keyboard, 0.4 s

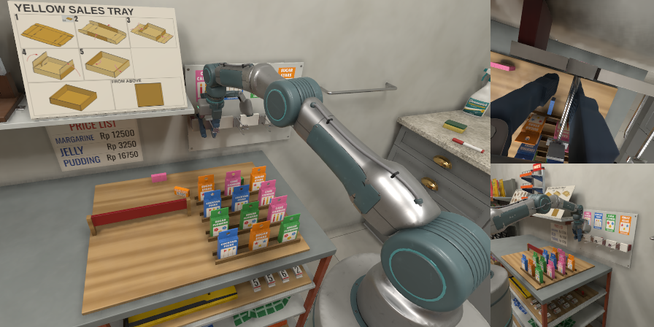R -93 528 958, -8 99 14, 94 2 35, 24. Base. Camera 1507, 4 57 82, 100 -7 0

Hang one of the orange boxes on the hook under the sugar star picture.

> d6 r24
